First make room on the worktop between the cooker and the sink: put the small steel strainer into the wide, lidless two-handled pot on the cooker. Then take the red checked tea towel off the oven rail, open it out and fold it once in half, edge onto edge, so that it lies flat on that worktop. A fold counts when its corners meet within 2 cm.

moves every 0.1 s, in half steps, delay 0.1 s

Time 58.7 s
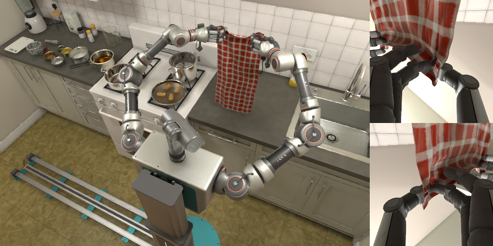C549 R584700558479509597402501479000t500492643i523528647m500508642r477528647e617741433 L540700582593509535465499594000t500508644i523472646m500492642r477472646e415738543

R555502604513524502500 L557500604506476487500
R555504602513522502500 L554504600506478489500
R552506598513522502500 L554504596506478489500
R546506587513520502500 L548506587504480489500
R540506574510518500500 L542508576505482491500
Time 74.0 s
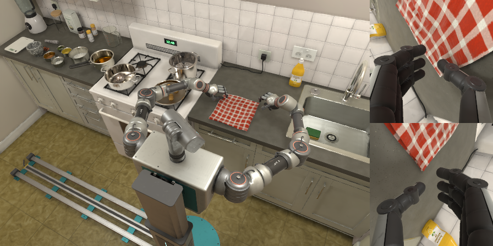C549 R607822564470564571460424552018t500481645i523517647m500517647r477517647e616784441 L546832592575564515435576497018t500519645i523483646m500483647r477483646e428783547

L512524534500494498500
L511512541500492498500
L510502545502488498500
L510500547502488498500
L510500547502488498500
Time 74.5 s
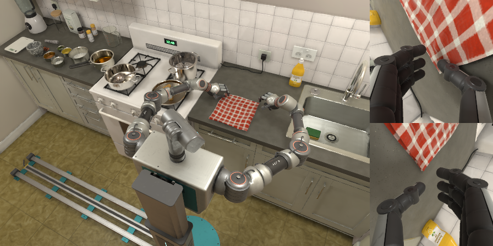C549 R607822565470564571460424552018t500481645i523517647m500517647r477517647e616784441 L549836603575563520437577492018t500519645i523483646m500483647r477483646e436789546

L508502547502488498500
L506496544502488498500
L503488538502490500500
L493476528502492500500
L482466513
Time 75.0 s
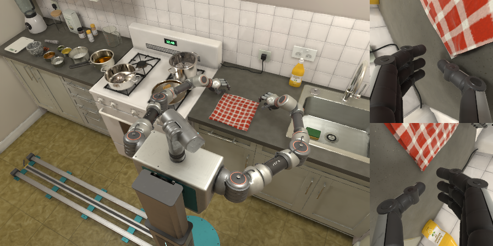C549 R607822565470564571460424552018t500481645i523517647m500517647r477517647e616784441 L551834614574562528439578486018t500519645i523483646m500483647r477483646e446790544

L474462501500502500500
L470462493502506502500
L465470488502512502500
L462476482503516504500
L462484478503520504500
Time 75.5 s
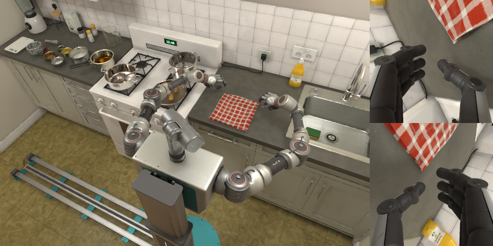C549 R607822564470564571460424552018t500481645i523517647m500517647r477517647e616784441 L543825613574562525438578491018t500519645i523483646m500483647r477483646e436784547

L461486476505522503500
L464488478505520503500
L468490481503516504500
L478494488501512504500
L491498494500506502500
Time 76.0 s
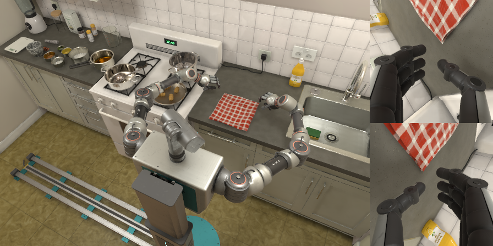C549 R607822565470564571460424552018t500481645i523517647m500517647r477517647e616784441 L533822607575564515435576505018t500519645i523483646m500483647r477483646e424783548

hold
hold
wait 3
L498500500
hold
hold
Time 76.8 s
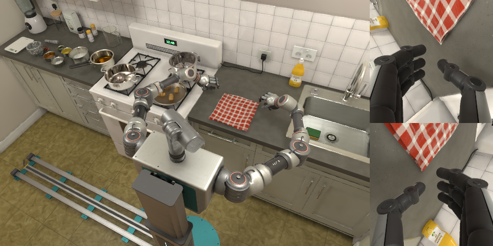C549 R607822565470564571460424552018t500481645i523517647m500517647r477517647e616784441 L533822607575564514435576506018t500519645i523483646m500483647r477483646e423782548

hold
R497494492500498498500t500495500i500506500m500506500r500505500 L497494494500502500500t500506500i500494500m500494500r500494500
R493486485t500489500i500511500m500511500r500511500 L491486485502504502500t500512500i500489500m500489500r500489500
R489474473501496496500t500484500i500516500m500516500r500516500 L484476476504504501500t500516500i500484500m500484500r500484500
R484466466501494496500t500481500i500518500m500518500r500518500 L480466467504506501500t500519500i500482500m500482500r500482500
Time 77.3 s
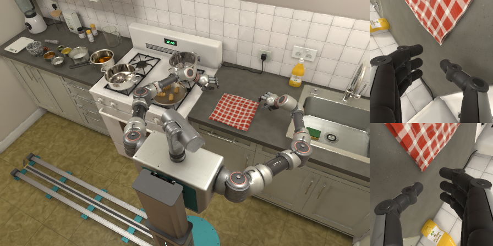C549 R606820562470565570459425551031t500476645i523523647m500524647r477523647e617783439 L531820605575565513434575508031t500525645i523476647m500476647r477476647e421781548

R478458457501492494500t500485500i500514500m500514500r500514500 L475456460505508503500r500486500
R477452451501490494500 L472454454505510505500i500492500m500492500
R476450447501490494500 L471450450507510503500
R475452450499490494500 L471452452507510503500e455460496
R478458457499490494500 L474458458505510503500e465466496
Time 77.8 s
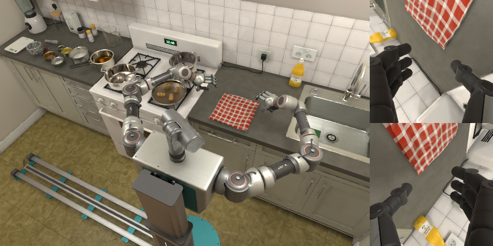C549 R600808550469565569450427547063t500459645i523539647m500540647r477539647e624776428 L524808593574566512433573517062t500541645i523461647m500461647r477460647e408774547

R484466466499492496500 L480466467503508504500
R490476475499494496500 L488478478
R493486485500496498500 L491484485500504502500
R497494492
hold
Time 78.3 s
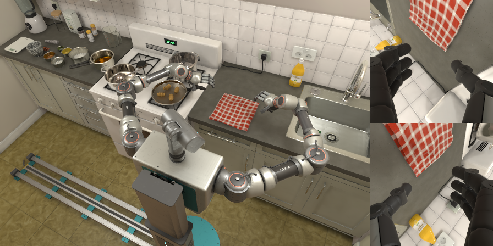C549 R596801542468567567445429544064t500459645i523540647m500540647r477540647e626771421 L520800586574567510433570523063t500541645i523461647m500461647r477460647e401767546

L500500500
hold
hold
hold
hold
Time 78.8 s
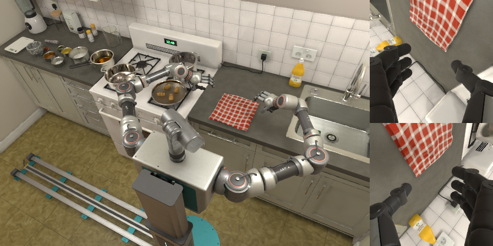C549 R596800542468567567445429544064t500459645i523540647m500540647r477540647e626771421 L520800586573567509433570523063t500541645i523461647m500461647r477460647e401767546

hold
hold
hold
hold
hold
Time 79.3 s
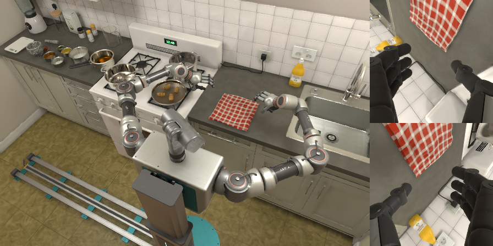C549 R596800542468567567445429544064t500459645i523540647m500540647r477540647e626771421 L520800586573567509433570523063t500541645i523461647m500461647r477460647e401767546

done
